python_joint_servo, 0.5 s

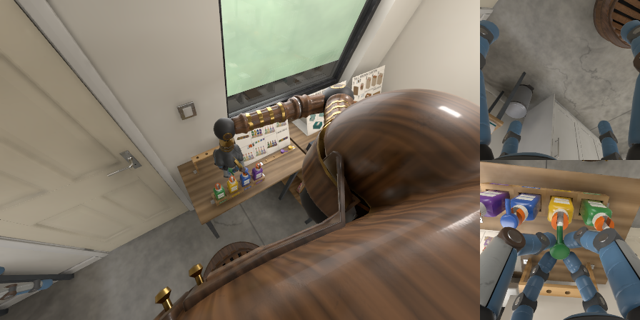R joints 64 79 -109 134 69 -85 27, 469 -239 1040, 0 -1 -100, 70 71 -1, 22, tips 0 -21 179, 21 0 178, 0 20 178, -21 0 178. L joints -75 -66 103 137 82 -116 117, 366 515 1194, 0 0 -100, 0 -100 0, 195, tips 0 110 179, 110 0 179, 0 -110 179, -110 0 179. Torso joints 500. Base. Head -35 55. Camera 93 -40 1733, 47 -33 -82, -57 -82 0
right.servo_j([1.116, 1.381, -1.903, 2.334, 1.198, -1.479, 0.473])
right.gripper.move(0.022)
right.move_thumb(0.000, -0.021, 0.179)
right.move_index(0.021, 0.000, 0.178)
right.move_middle(0.000, 0.020, 0.178)
right.move_ring(-0.021, 0.000, 0.178)
left.servo_j([-1.305, -1.154, 1.789, 2.391, 1.425, -2.016, 2.047])
left.gripper.move(0.195)
left.move_thumb(0.000, 0.110, 0.179)
left.move_index(0.110, 0.000, 0.179)
left.move_middle(0.000, -0.110, 0.179)
left.move_ring(-0.110, 0.000, 0.179)
torso.move(0.500)
base.move(0.000, 0.000, 0.000)
head.move(-0.607, 0.963)

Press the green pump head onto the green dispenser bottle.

right.servo_j([0.934, 1.286, -1.904, 2.312, 1.137, -1.526, 0.733])
right.gripper.move(0.008)
right.move_thumb(0.000, -0.010, 0.173)
right.move_index(0.004, 0.000, 0.169)
right.move_middle(0.000, 0.003, 0.169)
right.move_ring(-0.004, 0.000, 0.169)
left.servo_j([-1.304, -1.155, 1.792, 2.394, 1.429, -2.017, 2.049])
torso.move(0.499)
